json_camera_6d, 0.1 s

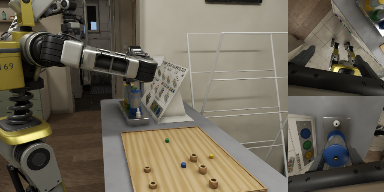R -43 -5 1144, 0 97 25, -87 12 -47, 56. L -379 -259 1210, 0 97 25, 71 18 -68, 110. Base. Camera 414, 0 -97 -25
{"right": {"position": [-0.043, -0.005, 1.144], "rotation": [0.487, 0.214, -0.847, -0.873, 0.123, -0.471], "gripper": 0.056}, "left": {"position": [-0.379, -0.259, 1.210], "rotation": [0.702, -0.180, 0.690, 0.713, 0.175, -0.679], "gripper": 0.110}, "base": [0.000, 0.000, 0.000]}

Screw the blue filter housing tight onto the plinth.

{"right": {"position": [-0.043, -0.005, 1.144], "rotation": [0.489, 0.214, -0.846, -0.872, 0.124, -0.473], "gripper": 0.068}, "left": {"position": [-0.379, -0.259, 1.210], "rotation": [0.701, -0.180, 0.690, 0.713, 0.175, -0.679], "gripper": 0.110}, "base": [0.000, 0.000, 0.000]}
